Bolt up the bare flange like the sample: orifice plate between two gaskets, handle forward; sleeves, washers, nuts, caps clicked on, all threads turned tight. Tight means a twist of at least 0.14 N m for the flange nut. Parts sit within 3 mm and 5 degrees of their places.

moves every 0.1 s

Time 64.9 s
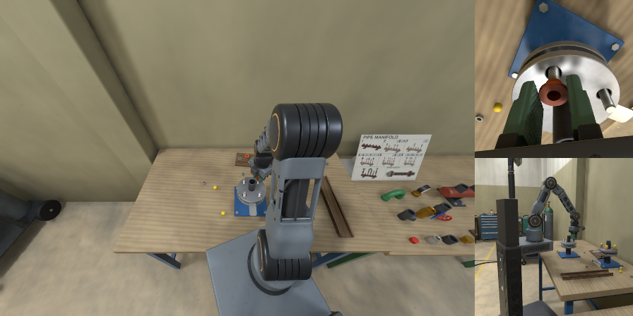C547 R525654360500600500561500421026e526540304 E479548

R500505500
R500505500
R500506500
R500506500
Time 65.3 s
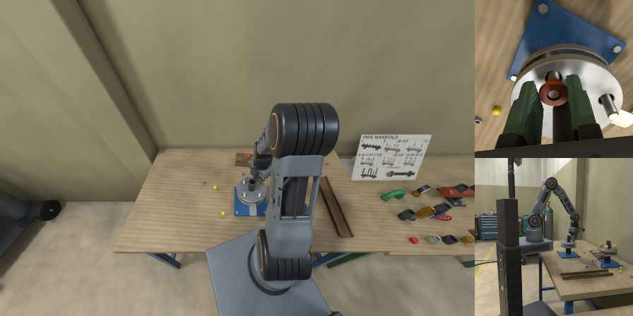C547 R525656360500600500561500421026e526541306 E479548

R500506500
R500506500
R500505500
R500505500
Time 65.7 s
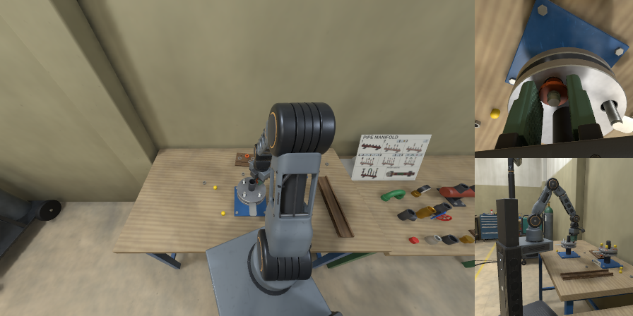C547 R525659360500600500561500421026e526542308 E479548

R500506500
R500506500
R500506500
R500505500
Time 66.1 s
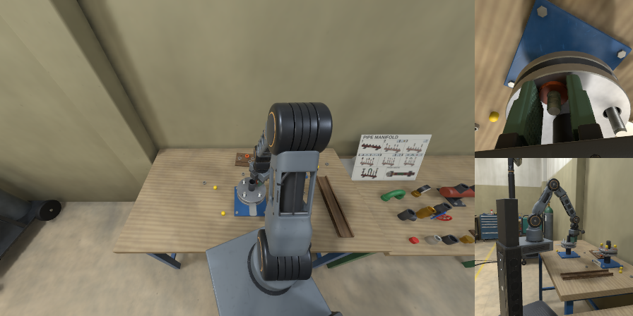C547 R525661360500600500561500421026e526543310 E479548

hold
R500500500
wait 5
R500500500500500500513
hold
hold
